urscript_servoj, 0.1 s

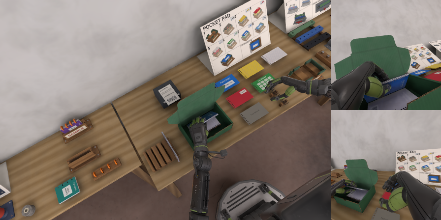R joints 2 77 -8 124 87 -23 39, 446 -223 202, 18 74 -65, 97 0 26, 25, tips 15 27 125, 21 67 125, 4 67 125, -12 68 122, -28 69 109. L joints 15 30 -36 105 -7 -14 63, 541 64 84, 56 -58 -59, -70 5 -72, 2, tips 16 -38 124, 21 -55 125, 4 -55 125, -13 -55 121, -28 -53 109. Torso joints 421. Base. Camera 187 324 1070, 46 -12 -88, -49 -86 -15
servoj([0.0292, 1.3524, -0.1452, 2.1639, 1.5144, -0.4021, 0.6728]) # right
rq_move(188) # right
set_thumb([0.015, 0.027, 0.125]) # right
set_index([0.021, 0.067, 0.125]) # right
set_middle([0.004, 0.067, 0.125]) # right
set_ring([-0.012, 0.068, 0.122]) # right
set_little([-0.028, 0.069, 0.109]) # right
servoj([0.2628, 0.5261, -0.6221, 1.8318, -0.1297, -0.2413, 1.0961]) # left
rq_move(250) # left
set_thumb([0.016, -0.038, 0.124]) # left
set_index([0.021, -0.055, 0.125]) # left
set_middle([0.004, -0.055, 0.125]) # left
set_ring([-0.013, -0.055, 0.121]) # left
set_little([-0.028, -0.053, 0.109]) # left
set_torso([0.421])
set_base([0.000, 0.000, 0.0000])

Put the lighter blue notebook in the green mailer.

set_thumb([0.015, 0.026, 0.125]) # right
set_middle([0.004, 0.067, 0.126]) # right
servoj([0.2648, 0.5256, -0.6227, 1.8295, -0.1291, -0.2408, 1.0962]) # left
rq_move(252) # left
set_thumb([0.016, -0.037, 0.124]) # left
set_index([0.021, -0.056, 0.125]) # left
set_middle([0.004, -0.056, 0.125]) # left
set_ring([-0.012, -0.055, 0.121]) # left
set_little([-0.028, -0.054, 0.109]) # left
set_base([0.000, 0.000, 0.0003])
